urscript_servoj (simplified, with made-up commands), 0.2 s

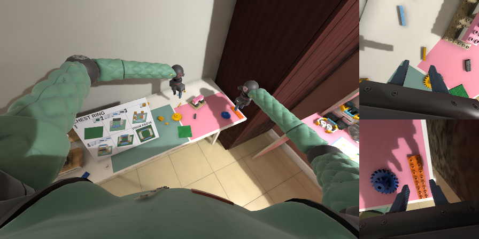R joints 36 40 -44 80 -129 87 -6, 821 -389 53, 0 0 -100, 51 -86 0, 45. L joints 76 25 -104 77 -99 67 18, 867 86 108, 0 0 -100, -59 -81 0, 45. Torso joints 858. Base. Head 5 55. Camera 139 4 845, 56 5 -83, 9 -100 0
right: servoj([0.6330, 0.6980, -0.7737, 1.4017, -2.2460, 1.5213, -0.0984])
right: rq_move(150)
left: servoj([1.3291, 0.4418, -1.8160, 1.3364, -1.7252, 1.1764, 0.3217])
left: rq_move(150)
set_torso([0.858])
set_base([0.000, 0.000, 0.0000])
set_head([0.0870, 0.9607])

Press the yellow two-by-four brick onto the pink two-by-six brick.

right: servoj([0.6331, 0.6976, -0.7738, 1.4000, -2.2461, 1.5205, -0.0992])
left: servoj([1.3254, 0.5478, -1.8161, 1.3975, -1.7361, 1.1634, 0.3400])
set_base([0.000, 0.000, 0.0006])
